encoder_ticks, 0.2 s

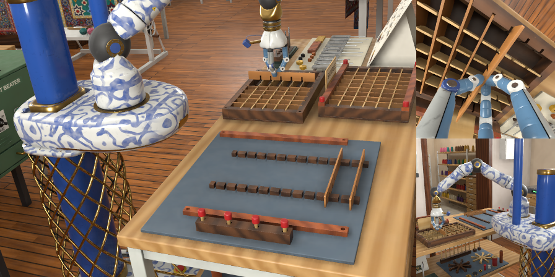R joints -48 53 14 77 -15 52 -24, 369 474 76, 1 1 -100, 0 100 1, 0, tips 0 -11 146, 6 3 145, -5 3 146. Torso joints 579. Base. Camera 871 -1140 671, -39 81 -44, 92 38 -12
1497,2646,2211,2920,1881,2639,1777,0,0,-11,146,6,3,145,-5,3,146,579,0,0,2048

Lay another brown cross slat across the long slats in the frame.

1497,2649,2210,2919,1881,2645,1777,5,0,3,138,-11,-6,133,12,-7,133,579,0,0,2048
